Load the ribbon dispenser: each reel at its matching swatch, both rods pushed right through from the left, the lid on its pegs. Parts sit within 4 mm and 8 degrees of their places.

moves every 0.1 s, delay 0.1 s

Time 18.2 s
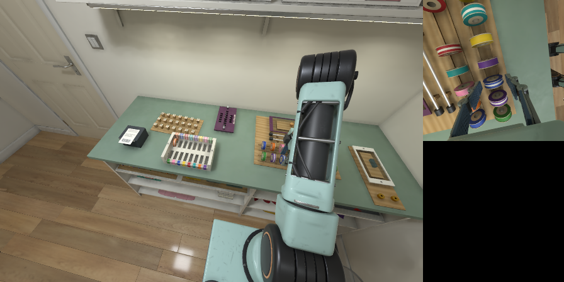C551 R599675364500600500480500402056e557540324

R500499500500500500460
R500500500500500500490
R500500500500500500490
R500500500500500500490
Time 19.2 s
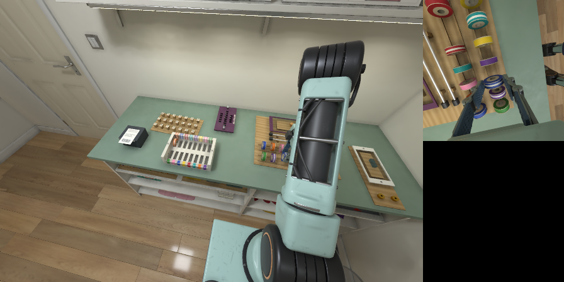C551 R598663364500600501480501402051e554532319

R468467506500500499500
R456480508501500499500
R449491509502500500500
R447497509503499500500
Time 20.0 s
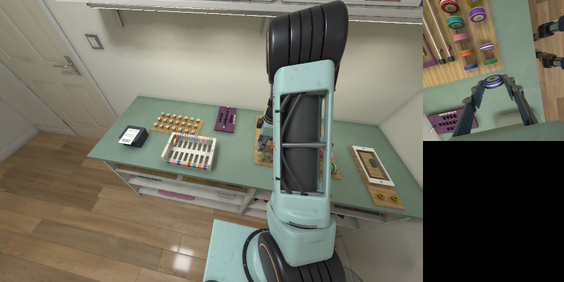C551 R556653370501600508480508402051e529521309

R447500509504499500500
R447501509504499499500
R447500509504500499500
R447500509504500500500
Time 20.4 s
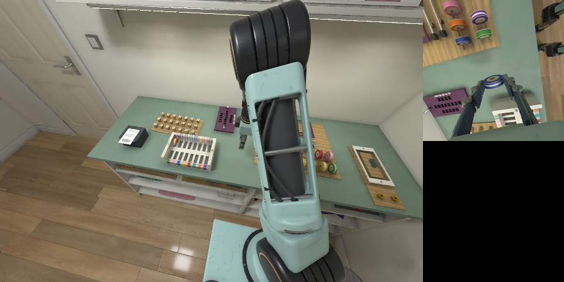C551 R533653374503599513481513403051e516522305

R446500509504499500500
R447500509504499500500
R447500509504500500500
R447501508504500500500
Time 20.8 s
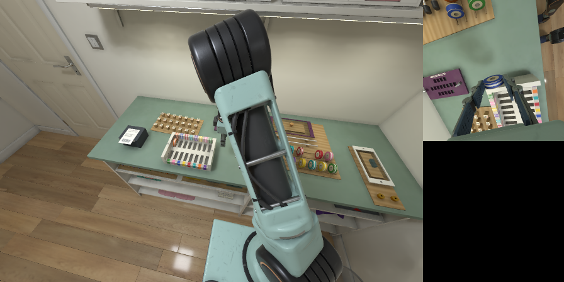C551 R509653377503598519481519404051e503524301

R447500509505499499500
R447500509504499499500
R448501509504500500500
R448501509504500500500
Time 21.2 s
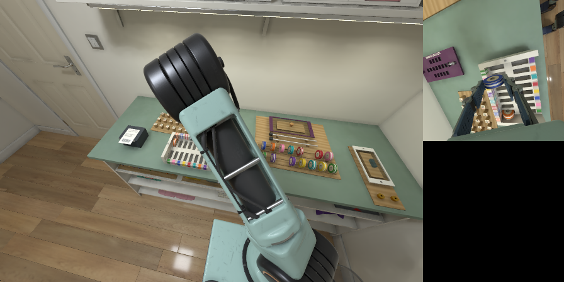C551 R486653381504597524482525405051e489530297

R447501509504499500500
R446502509503499500500
R450503509503500500500
R455504508503500500500
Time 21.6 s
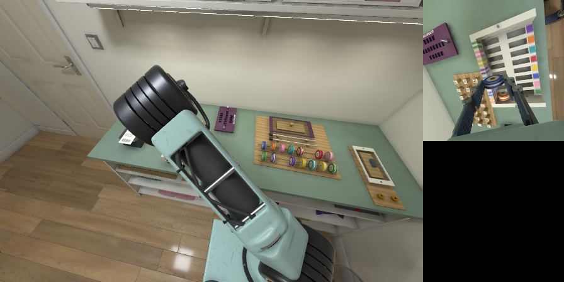C551 R462654384504596528483529406051e477540293

R465504506
R475503504
R486502503501499501500
hold
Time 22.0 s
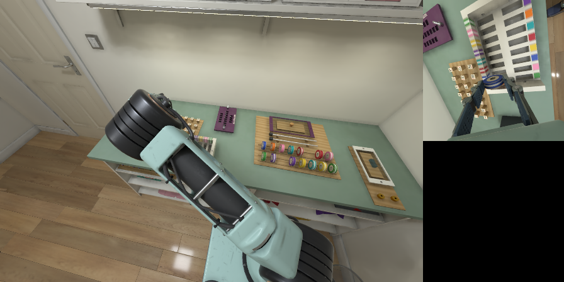C551 R451656386504595530483531406051e473546293

hold
hold
R500508500
R500516500500501499500
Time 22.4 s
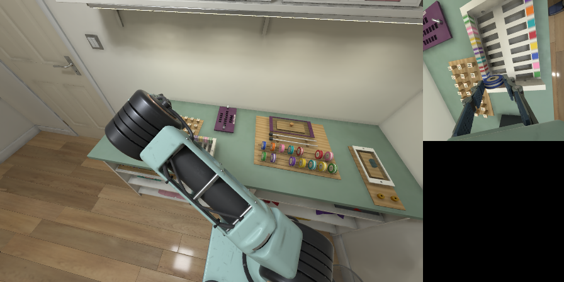C551 R451657386504595531483531406051e472546294

R500522501
R500523501
R500520500
R500516500
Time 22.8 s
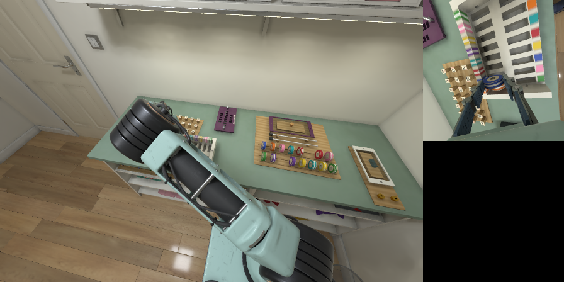C551 R450666387505595531482531407051e470552295

R500512500
R500510500
R500509500
R501509501
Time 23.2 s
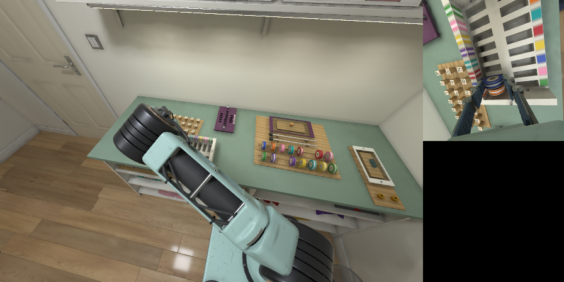C551 R450671387505595531483531407051e470555297

R501507501
R500504501500500500510
R500501500500500500506
R500499500
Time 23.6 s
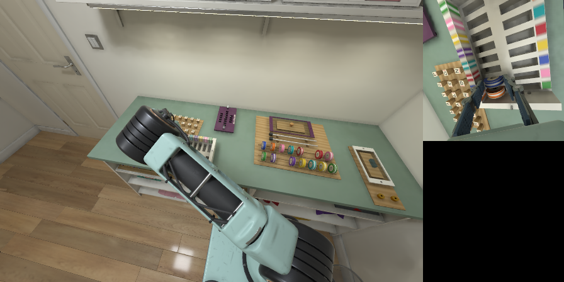C551 R451673387505595531483531407057e470557297

hold
hold
hold
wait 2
R500484500
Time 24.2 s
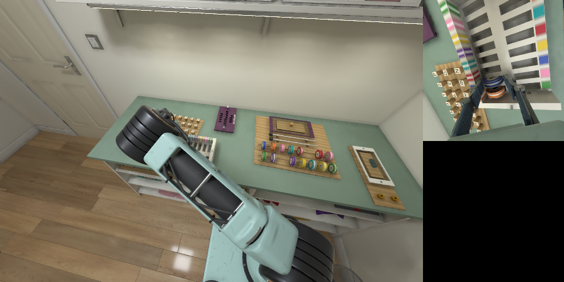C551 R451673387505595531483531407057e470557297

R501468500500500500509
R509457500
R521459498499500500500
R537473497
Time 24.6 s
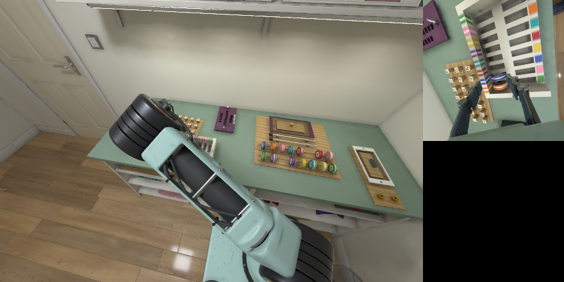C551 R455657387504595531483531406066e474545294

R549488497498500500500
R555497497498500500500
R556500496498501500500
R555501495498501500500
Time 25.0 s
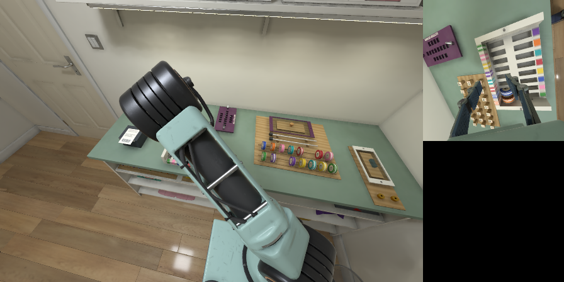C551 R478654386504596529482529406066e485534297

R555501496498500500500
R554501496497500500500
R556500496497501500500
R555500496497501500500
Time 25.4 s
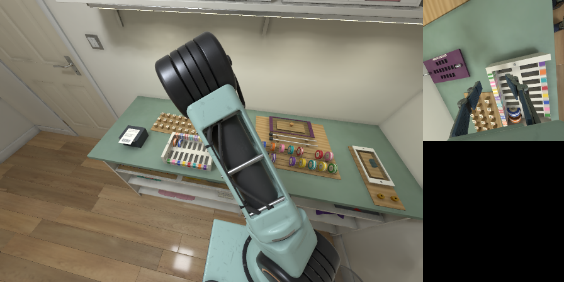C551 R502654384504597526482526405066e498527302

R555500496
R554501496498500500500
R554500496497500500500
R555501496497500501500
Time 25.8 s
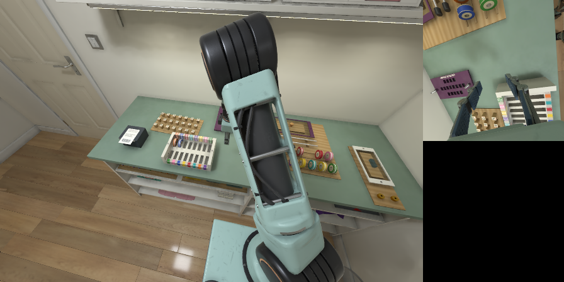C551 R527654383504597522481523404066e513524307

R555501496498501501500
R555500496498501500500
R555500496497500500500
R555501496497500500500
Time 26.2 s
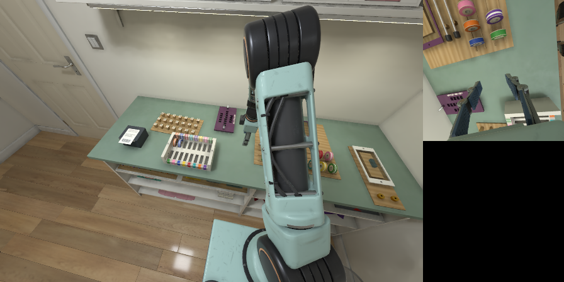C551 R551654382503598519481519404066e528523311

R556501496498501500500
R555501496498501500500
R554500497498501500500
R553501497498500500500
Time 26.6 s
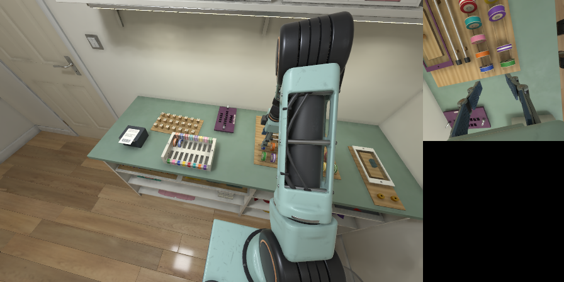C551 R575655380503599516480516403066e541526314

R555501496498500500500
R555502496
R555503496499501500500
R554507496498501500500
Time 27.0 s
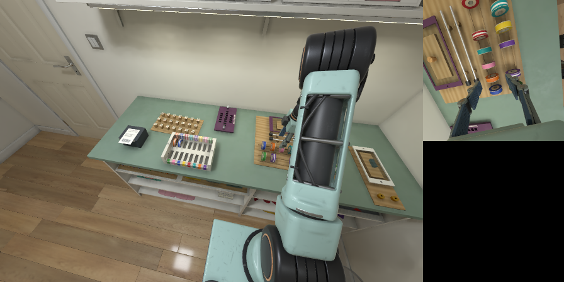C551 R600655379502599513479513403066e555531317

R554511496
R550516497499500500500
R544517497
R535517497
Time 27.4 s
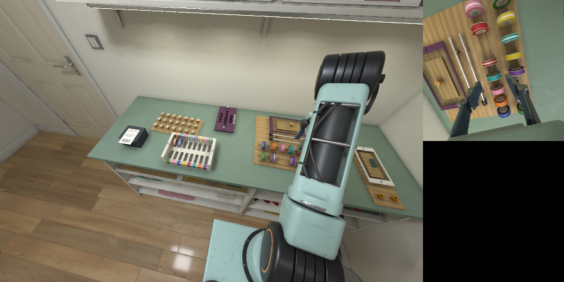C551 R622662378502599510479511403066e569542321

R524513498500500499500
R513507499
hold
hold
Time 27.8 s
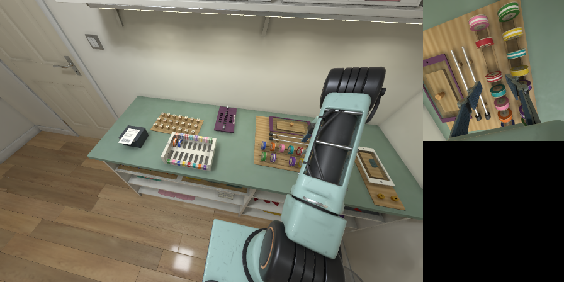C551 R629665377502599510479510403066e574546321

R499500501
R499502501
R500509501
R500517501
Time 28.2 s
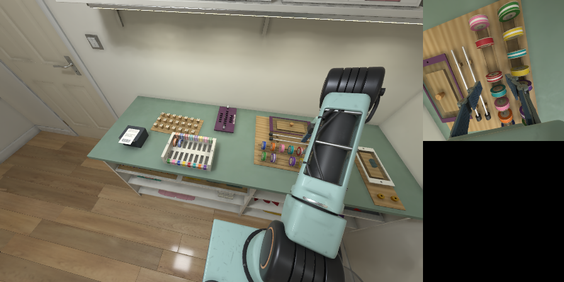C551 R629667377503599510479511403066e574547322

R500521501
R500519501500499500500
R500512500
R500507499500500500460
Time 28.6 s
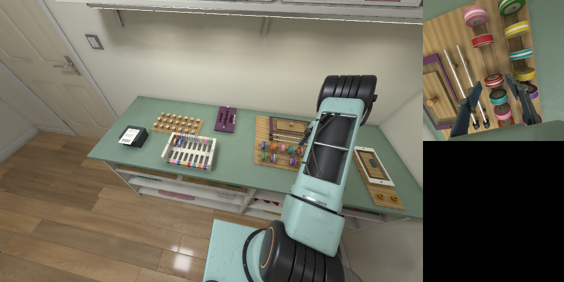C551 R629675378502599510480510403066e576552324

R500502500500500500460
R500500501500500500460
R500499500500500500460
R500500500500500500490
